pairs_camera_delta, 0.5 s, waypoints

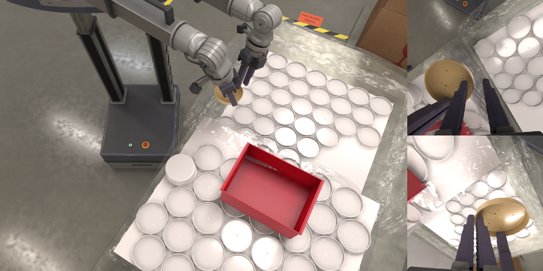R 93 -108 950, 30 39 87, -30 -83 47, 3. L 125 -170 986, -18 57 81, 81 -37 44, 26. Camera 2030, -1 -45 -89

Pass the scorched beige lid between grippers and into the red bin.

R: position x=+3 y=+20 z=-49 rotation rx=-9.9 ry=+19.5 rz=-0.7 grip=-3 | L: position x=+126 y=-55 z=+15 rotation rx=-4.2 ry=-6.7 rz=+2.0
